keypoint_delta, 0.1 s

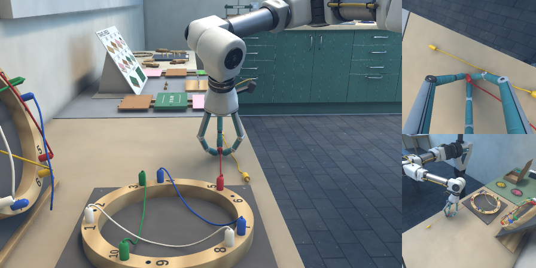R 47 364 942, 1 91 42, -2 42 -91, 14, tips 0 -16 199, 11 6 199, -10 6 199. Base. Camera 1145, 0 32 95, 100 0 0

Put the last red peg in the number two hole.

R500483500500501495500497505t500502499i498498499m503498499 B500500500
